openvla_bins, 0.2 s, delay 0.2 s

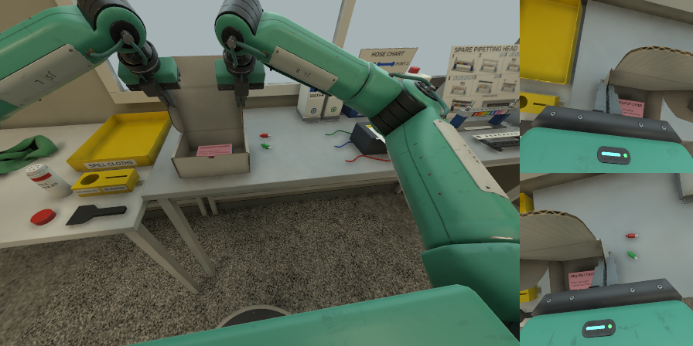R -55 -207 503, -9 26 96, 99 -10 12, 3. L -249 -197 482, -6 25 97, 99 -10 9, 3. Base. Head -8 44. Camera 392, 0 -72 -70

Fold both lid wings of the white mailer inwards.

130 149 125 153 124 132 10 130 147 125 153 127 129 9 128 128 128 128 128
